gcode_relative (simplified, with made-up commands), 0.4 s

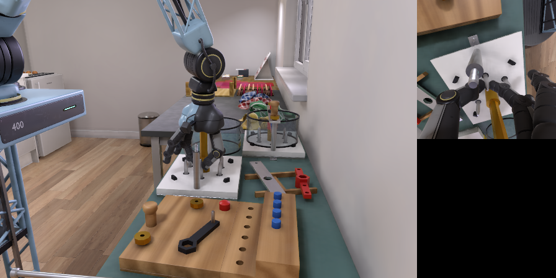R 551 161 76, -7 12 -99, -95 29 10, 5, tips 0 -15 175, 30 95 176, 0 14 177, -30 100 175. Camera 731 -689 406, -18 94 -29, 98 18 -1

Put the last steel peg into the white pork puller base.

G91 G1 X-0.4 Y-0.6 Z-15.4 A0.0 B0.0 C0.0 S0.0
